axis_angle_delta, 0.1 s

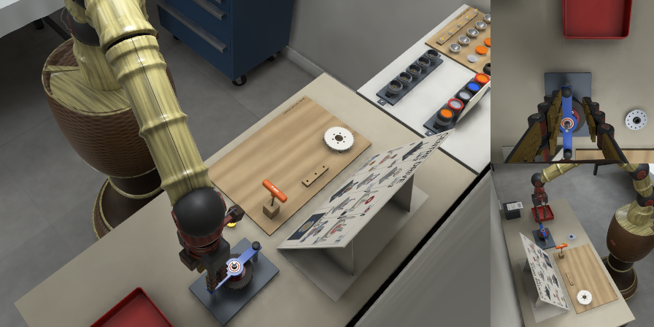R 659 -294 160, -1 0 -100, -99 10 1, 32. Base. Camera 908 -507 1039, -34 45 -83, 79 61 1

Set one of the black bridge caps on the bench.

position: 0.8 -0.6 -0.6; rotation: -0.05 -0.16 -0.99 2.5
base: 0.0 0.0 0.0
